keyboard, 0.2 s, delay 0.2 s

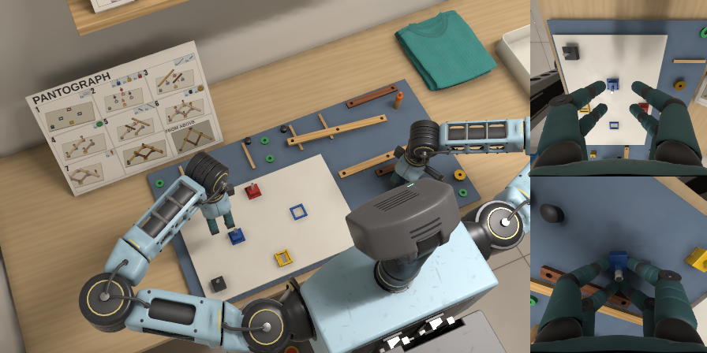R 348 1388 661, 0 100 0, -64 0 -77, 19, tips 19 -18 131, 19 17 131, -19 6 130, -19 -6 130. L -125 1262 515, 0 100 0, -38 0 92, 33, tips 19 25 131, 19 -25 131, -19 -24 131, -19 24 131. Base. Camera 2242, -1 90 44, 100 1 0

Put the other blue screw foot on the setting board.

R> a14 r8 s4 q3 x15 L> x1
